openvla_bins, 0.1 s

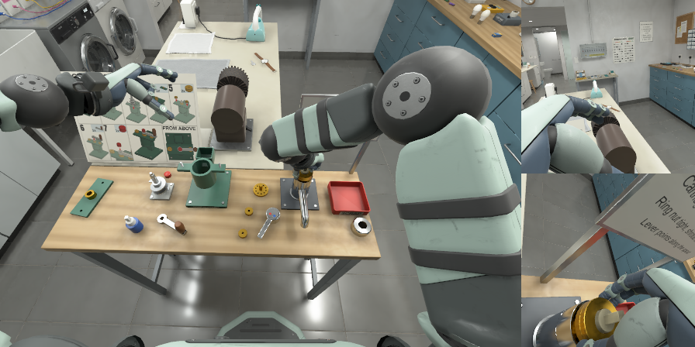R 125 -8 657, -2 59 81, 76 -52 40, 45, tips 12 9 104, 20 66 106, 6 68 106, -8 33 56. L -181 -157 456, 73 19 65, 10 92 -38, 81, tips 13 11 103, 20 -89 104, 5 -89 105, -8 -34 55. Base. Head 0 53. Camera 645, 0 -60 -80

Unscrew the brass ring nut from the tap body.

128 128 128 128 128 128 90 128 135 127 128 125 128 128 125 127 128 129 126 128 128 128 128 128 128 255 128 128 128 128 128 128 128 128 128 128 128 128 128 128 128 128 128
